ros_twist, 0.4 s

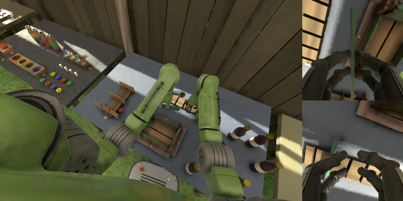R 524 -104 94, 0 0 -100, -16 99 0, 17, tips 19 -16 147, 18 17 147, -18 17 146, -18 -17 146. L 463 65 161, 1 0 -100, -99 -14 -1, 2, tips 19 8 146, 18 -9 147, -18 -9 146, -18 9 146. Base. Camera 98 21 800, 49 16 -85, 32 -95 0

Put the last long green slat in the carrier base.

right_twist: {linear: {x: 0.021, y: -0.100, z: -0.026}, angular: {x: -0.01, y: 0.01, z: -0.66}}
right_gripper: {position: 0.018}
right_thumb: {thumb_x: 0.000, thumb_y: 0.000, thumb_z: 0.000}
right_index: {index_x: 0.000, index_y: 0.000, index_z: 0.000}
right_middle: {middle_x: 0.000, middle_y: 0.000, middle_z: 0.000}
right_ring: {ring_x: 0.000, ring_y: 0.000, ring_z: 0.000}
left_twist: {linear: {x: -0.094, y: -0.053, z: 0.016}, angular: {x: 0.00, y: 0.02, z: -0.67}}
left_gripper: {position: 0.000}
left_thumb: {thumb_x: 0.000, thumb_y: 0.000, thumb_z: 0.000}
left_index: {index_x: 0.000, index_y: 0.000, index_z: 0.000}
left_middle: {middle_x: 0.000, middle_y: 0.000, middle_z: 0.000}
left_ring: {ring_x: 0.000, ring_y: 0.000, ring_z: 0.000}
cmd_vel: {linear: {x: 0.000, y: 0.000}, angular: {z: 0.000}}
